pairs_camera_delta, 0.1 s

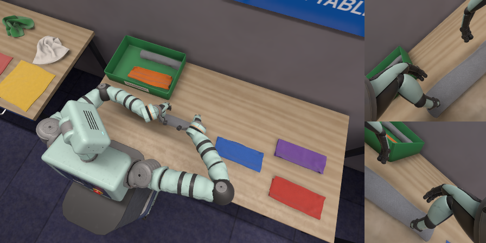R 61 16 1106, -15 33 93, 38 -85 36, 58, tips 13 4 104, 18 75 105, 3 75 105. L -87 -42 1128, 11 43 90, -39 85 -36, 57, tips 13 -4 104, 18 -74 105, 4 -75 105. Base. Camera 1122, 0 -34 -94

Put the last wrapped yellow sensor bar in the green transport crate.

R: position x=+5 y=+4 z=+13 rotation rx=+0.1 ry=+0.1 rz=+0.0 grip=-9 thumb thumb_x=+0 thumb_y=+5 thumb_z=+0 index index_x=+0 index_y=-2 index_z=+0 middle middle_x=+0 middle_y=-1 middle_z=+0 | L: position x=+5 y=+3 z=+13 rotation rx=+0.0 ry=-0.2 rz=-0.2 grip=-3 thumb thumb_x=+0 thumb_y=-2 thumb_z=+0 index index_x=+0 index_y=+1 index_z=+0 middle middle_x=+0 middle_y=+2 middle_z=+0 | base forward=+0 left=+0 turn_left=+0.0
